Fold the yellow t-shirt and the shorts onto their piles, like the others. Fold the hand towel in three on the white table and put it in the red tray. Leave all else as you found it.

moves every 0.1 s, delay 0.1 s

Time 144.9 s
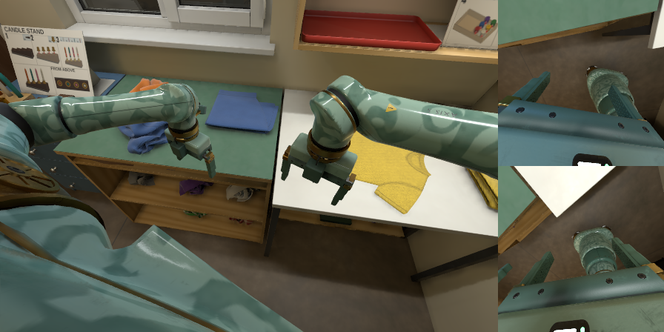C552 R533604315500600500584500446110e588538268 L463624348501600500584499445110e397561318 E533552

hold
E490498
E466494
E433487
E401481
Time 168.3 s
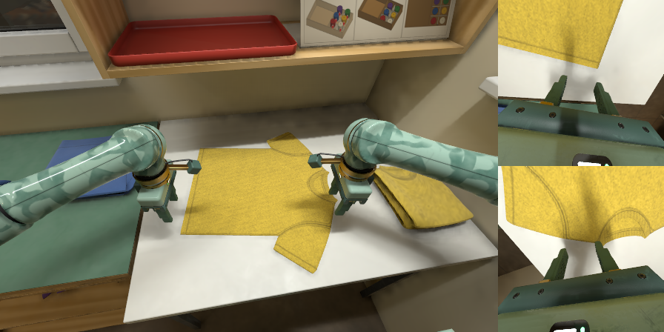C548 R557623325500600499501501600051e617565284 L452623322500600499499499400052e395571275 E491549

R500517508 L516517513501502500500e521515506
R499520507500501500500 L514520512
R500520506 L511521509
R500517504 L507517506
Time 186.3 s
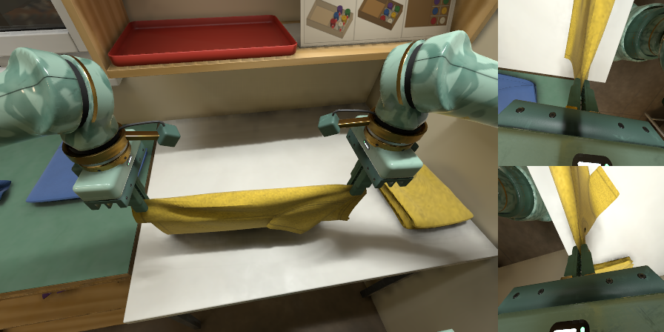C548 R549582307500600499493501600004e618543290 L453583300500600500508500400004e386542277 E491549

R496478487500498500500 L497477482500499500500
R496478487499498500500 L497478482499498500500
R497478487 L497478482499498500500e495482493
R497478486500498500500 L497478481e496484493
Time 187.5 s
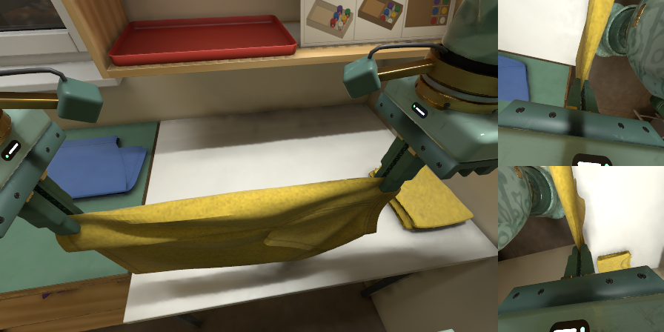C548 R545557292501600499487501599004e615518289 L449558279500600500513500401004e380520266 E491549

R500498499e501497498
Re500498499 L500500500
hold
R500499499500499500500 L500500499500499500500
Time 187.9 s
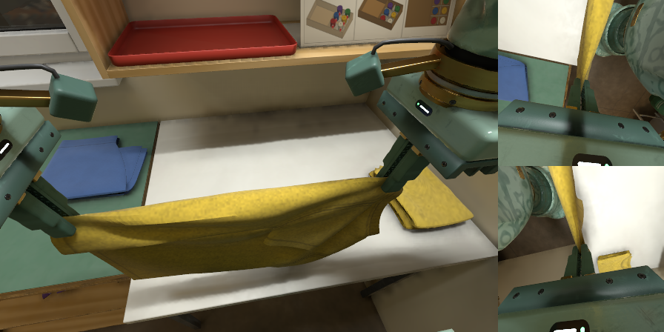C548 R545557291501600499487501599004e616514287 L449557278500600500513500401004e379519266 E491549

hold
hold
R500500500
hold
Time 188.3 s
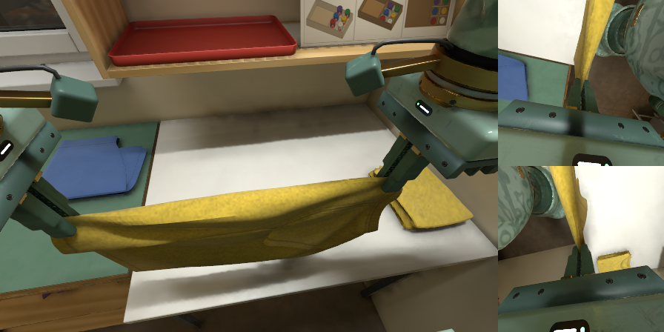C548 R545557291501600499486501599004e616514287 L449557278500600500514500401004e379519266 E491549

hold
hold
hold
hold
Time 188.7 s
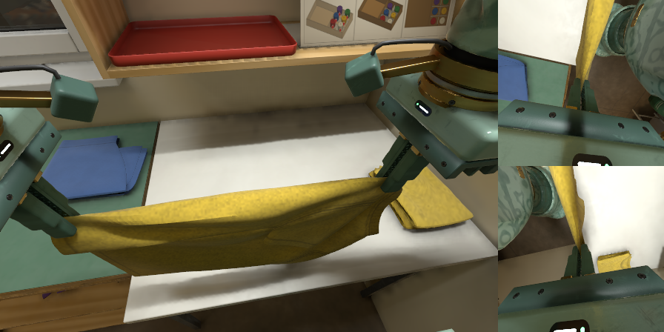C548 R545557292501600499486501599004e616514287 L449557278500600500514500401004e379519266 E491549

hold
hold
hold
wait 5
R500502502 L500502503
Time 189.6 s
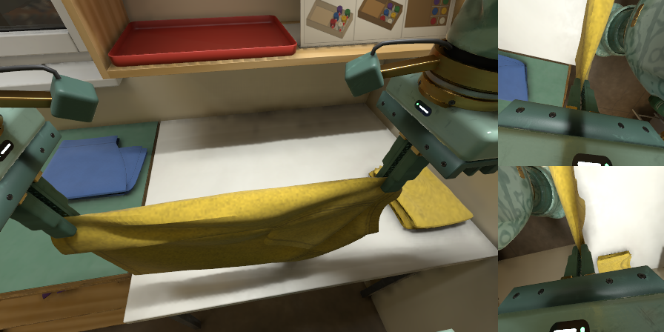C548 R545557292501600499486501599004e616514287 L449557278500600500514500401004e379519266 E491549

R500506506 L499505506
R499511510501500501500 L499510511
R499514513 L498513514
R499517516 L498516517500500501500
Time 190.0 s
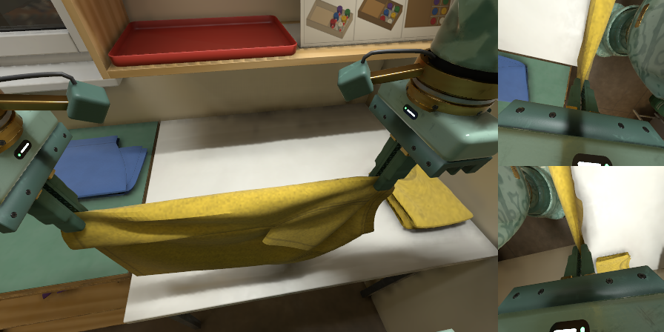C548 R545560295500600499486501599004e616516288 L449560281500600499514499401004e380521267 E491549

R498519518501500500500 L497518518
R497521519 L497520519
R497521519 L497521519
R497520519 L497521519
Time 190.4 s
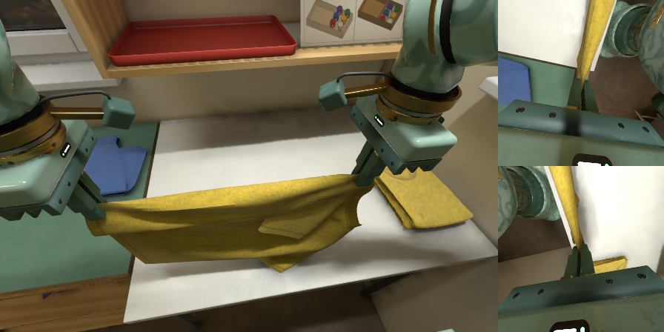C548 R544569303500600500486500599004e615522291 L448569289500600499514499401004e380527269 E491549

R497520519 L497520519
R497520519 L497520519
R498520519 L497521518
R498520519 L497521518
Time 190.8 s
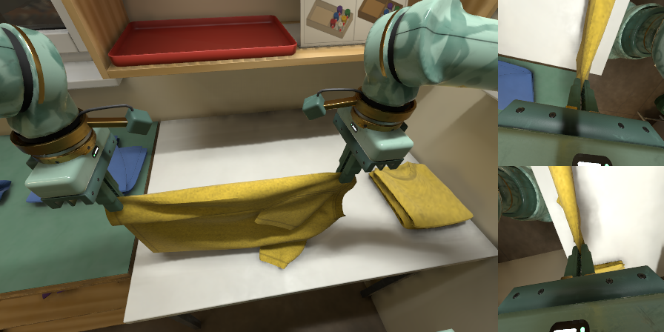C548 R542578311500600500486500599004e613529294 L447578298500600499514499401004e381535271 E491549

R497520519 L497521519
R497520520 L496520519
R497519520 L497520519
R497519519 L497519519
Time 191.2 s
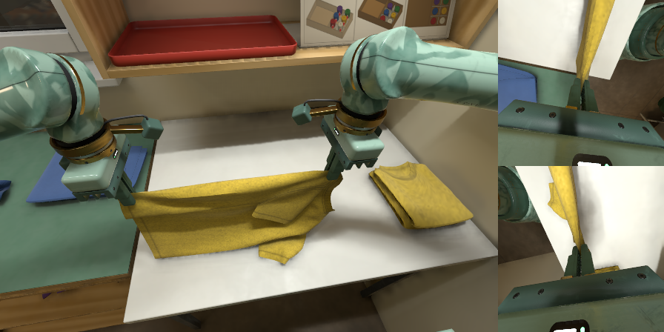C548 R541587320500600500486500599004e611535297 L445587306500600499514499401004e382543273 E491549

R498519519 L497519519e506520503
R497519520 L497519519
R497519520 L497520519
R497519520 L497520520
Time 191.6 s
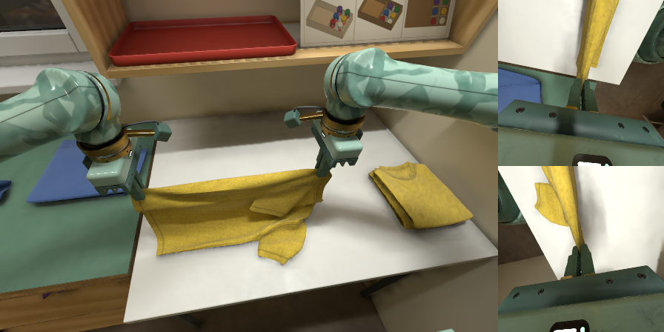C548 R540596329500600500486500599004e607542300 L444596316500600499513499401004e386552275 E491549

R497519520 L497520520
R497519520 L497519519
R497519520 L497519519
R497519519 L497519519
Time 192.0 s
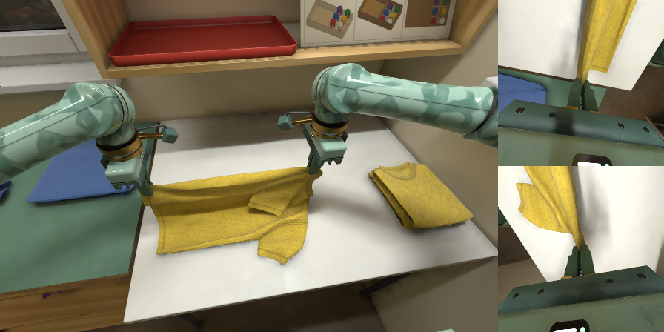C548 R539604337500600500486500599004e604546302 L443604323500600499513499401004e388557276 E491549

R498520519 L497520519
R498520519 L497520519
R497520519 L498520519
R497520519 L497520519
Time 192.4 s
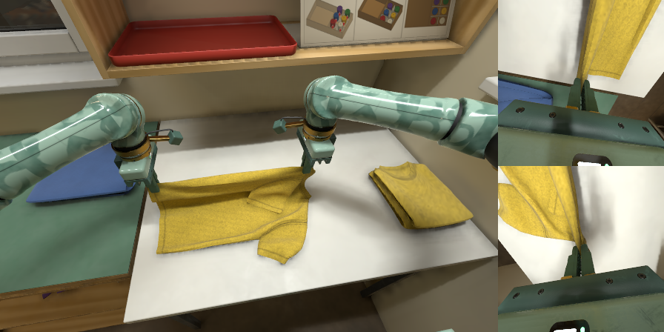C548 R538613345500600500486500599004e599551304 L442613331500600499513499401004e393563278 E491549

R497520519 L497521519
R497520519 L498521519
R497520519 L497520519
R497520519 L497519519
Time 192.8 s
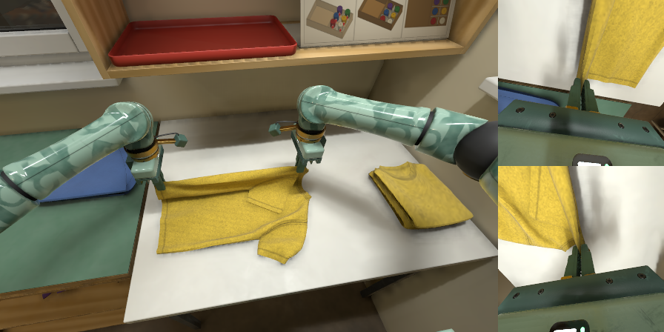C548 R536623354499600500486500599004e591558307 L441623341500600499513499401004e401569280 E491549

R497518520501500499500 L497519520
R497517521499500499500 L497518520499499500500
R497516521497500499500 L497517520497499499500
R497515519497500500500 L498514519497500499500
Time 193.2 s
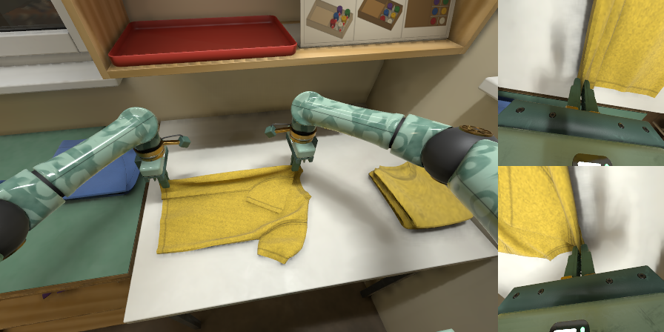C548 R535630362500600498486502599004e583561309 L439631348500600497514497401004e407571283 E491549

R497512517497500500500 L498512517497500500500
R498508513498500499500 L498508513498500500500
R498505509498500499500 L499505509498500500500
hold
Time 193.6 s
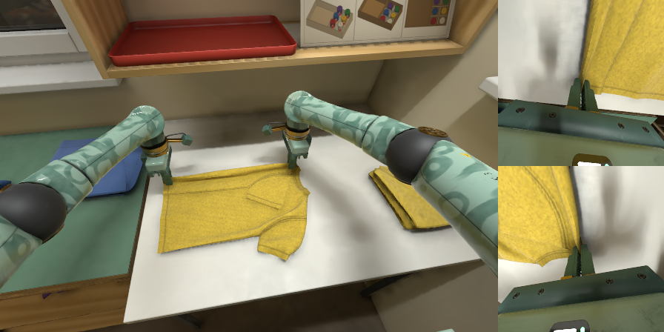C548 R534636368501600493486507599004e570564311 L438636354501600492514492401004e419570289 E491549

hold
L500499500
R500499500 L500500500
hold
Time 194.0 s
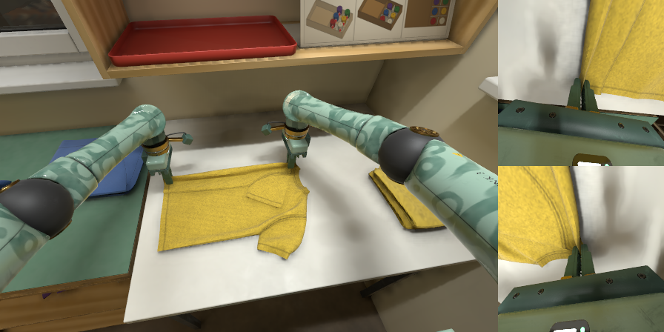C548 R534636369501600492487508599004e567564311 L438636355501600492514492401004e422569290 E491549

hold
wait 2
R500499504504500501524 L500498505504500500523
R499497509508499501533 L499496510508499501533
R499495511509499501500 L498494512510499501500
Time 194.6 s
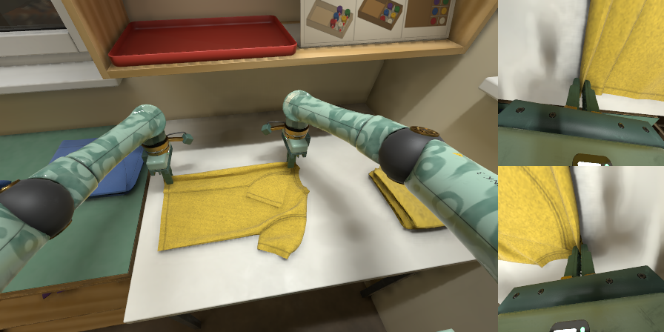C548 R534636370500600496486504599021e569564311 L438636357500600495514495401036e421569289 E491549

R499493511509500502505 L497493512509500501504
R499492508509500502500 L498492509508500501500
R500491505508500501500 L499491505508500501500
R500489502507500501500 L500490501507500501500
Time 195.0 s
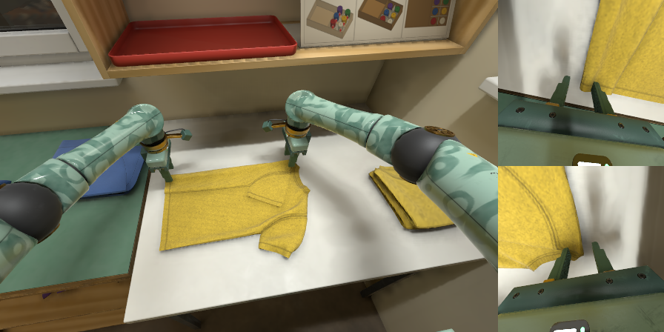C548 R534634374499600508486492599041e573563310 L438633361499600507514507401041e417569288 E491549

R499488500506500501503 L500489499507500501500
R500488498506500501500 L500488498506500501500
R501487496506500501500 L501487497506500501504
R501486494506500501500 L501486495506500501500
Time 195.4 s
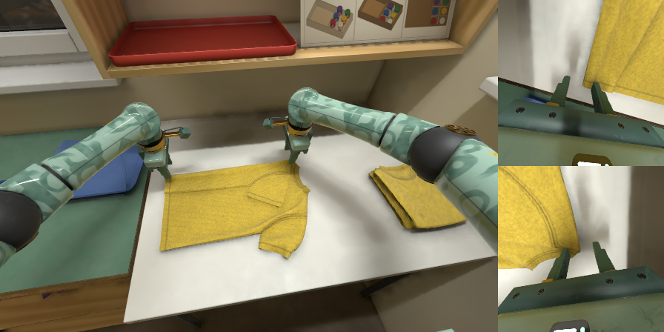C548 R534628374498598518486482597044e582561309 L438628361497598518514518403041e409570284 E491549

R501486493506500501500 L501486493506500501500
R500491495 L500491495
hold
hold
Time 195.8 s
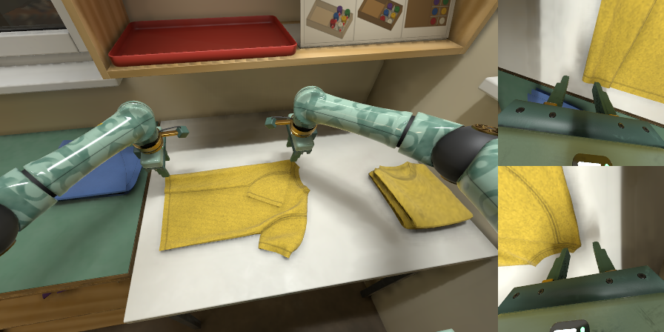C548 R534624373497597525486475596044e587560308 L438624359496597525514525404045e404570282 E491549

hold
hold
hold
hold
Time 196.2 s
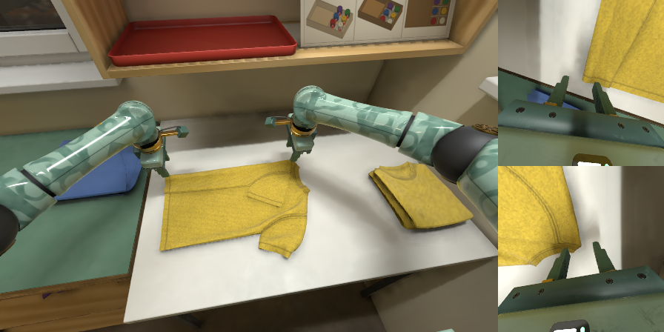C548 R534624373497597524486475596044e586560308 L438624359496597524514524404045e404570282 E491549

R500498495 L501498496
R499496489499500500500 L502496491
R499494483 L503495485499500500500
R498493477498500500500 L504494480498500499500
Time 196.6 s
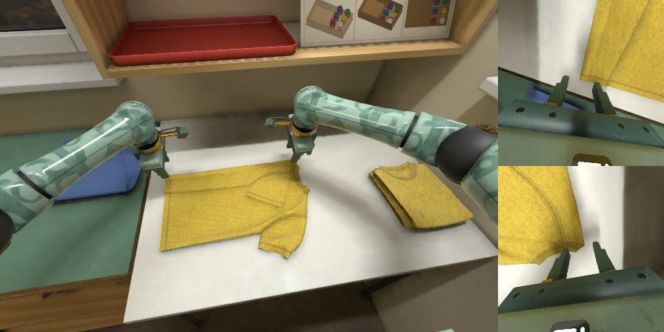C548 R534623370497597524487476596044e588560307 L439623357496597524514524404045e403570281 E491549

R497492472497500500500 L504493476497500499500
R496491469497500499500 L504493474497501500500
R496492467497500499500 L505494473497501500500
R496494466496500500500 L505495473496500499500
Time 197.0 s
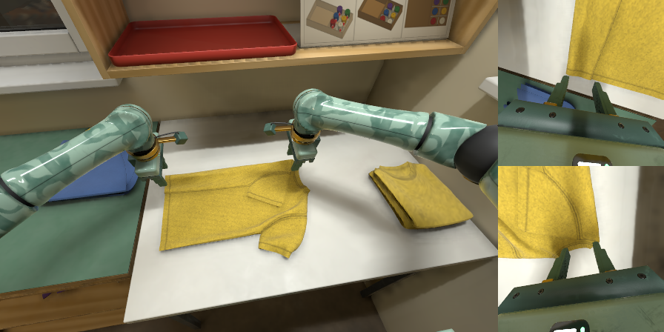C548 R532620358497598521486479597044e593558306 L440620347497598521513521403045e398570278 E491549

R496495466496500500500 L505496474496500499500
R495496467496500500500 L505497475497500500500
R495498466496500499500 L505498475497500500500
R495499466496500499500 L505499474496500499500
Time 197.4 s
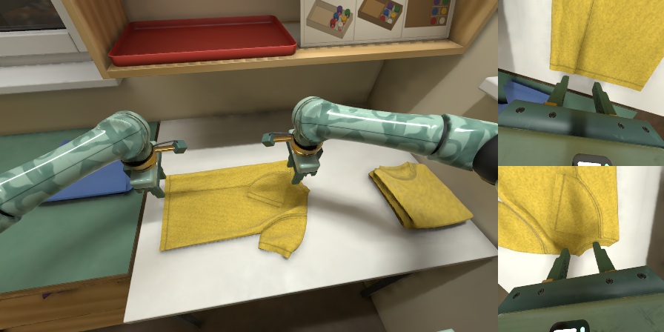C548 R531618344497599516487484598044e597556304 L442619336498599517513517402045e393569275 E491549

R495501464496500499500 L504501474495500499500
R494501463496500500500 L504502475495500499500
R493502463495500500500 L504502476496500500500
R493503462495500499500 L504503476496500500500
